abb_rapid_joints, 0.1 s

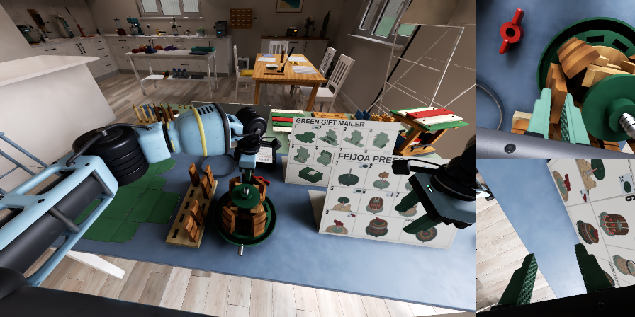R joints 123 74 -96 118 -87 91 -34, 419 -375 220, 0 -1 -100, 98 -22 0, 48. L joints 110 10 -90 71 -94 88 -30, 563 21 162, 0 -1 -100, -100 2 0, 13. Torso joints 431. Base. Camera 184 10 587, 73 9 -67, 12 -99 0
T_ROB_R: MoveAbsJ [123.1,74.0,-96.3,117.7,-87.0,91.3,-33.9], vmax, fine, tool0;
T_ROB_R: g_MoveTo 47.8;
T_ROB_L: MoveAbsJ [109.7,9.5,-89.6,70.6,-93.6,88.0,-29.8], vmax, fine, tool0;
T_ROB_L: g_MoveTo 13.2;
Set_torso [430.9];
Set_base [0.0,0.0,0.0];

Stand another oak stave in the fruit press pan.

T_ROB_L: MoveAbsJ [109.2,9.5,-89.8,70.5,-94.0,87.5,-29.9], vmax, fine, tool0;
T_ROB_L: g_MoveTo 0.0;
